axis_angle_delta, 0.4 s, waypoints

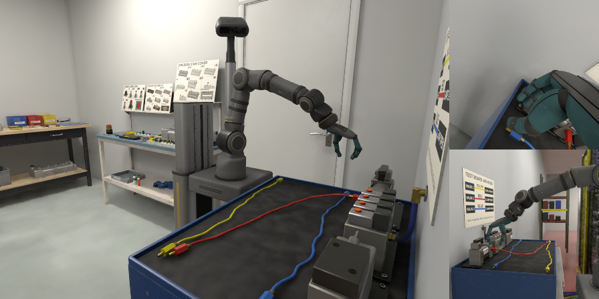R 517 25 131, 3 21 -98, 100 -1 3, 29, tips 13 19 104, 18 60 105, 4 60 105. Base. Camera 697 -897 324, -59 78 -20, 80 60 0

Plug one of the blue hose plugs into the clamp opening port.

position: 0.0 0.0 0.0; rotation: 0.50 0.20 -0.84 0.1; gripper: 2.8; thumb: 0.0 0.0 0.0; index: 0.0 0.0 0.0; middle: -0.1 0.0 0.0
base: -0.1 -3.4 0.1
